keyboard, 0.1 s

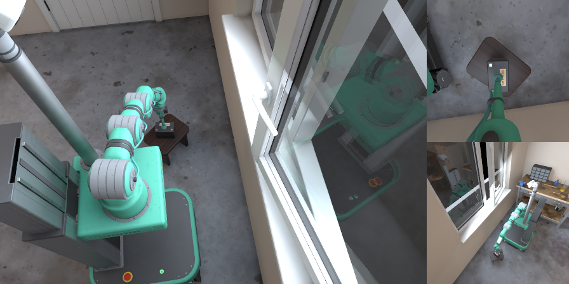R -293 1674 982, 0 100 0, -14 0 99, 40. Camera 1980, 0 88 47, 100 0 0

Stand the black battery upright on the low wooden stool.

> r11
